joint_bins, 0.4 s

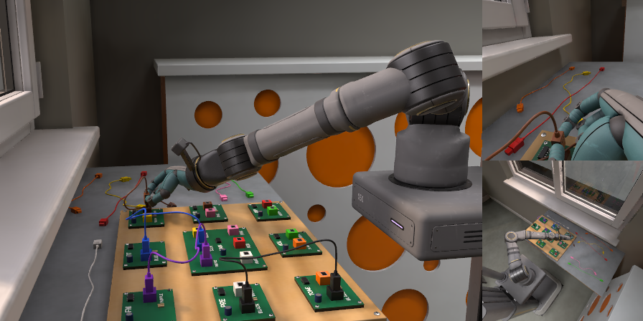R joints -64 76 -66 110 -1 3 147, 591 -53 847, 79 -3 -62, 2 -100 7, 3, tips 14 27 90, 16 49 91, 6 38 53. Torso joints 509. Base. Camera 582 909 1133, -17 -96 -22, -98 18 -1

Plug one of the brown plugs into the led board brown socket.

127 128 128 128 129 128 128 0 128 124 130 127 131 129 128 128 128 128 128 128 128
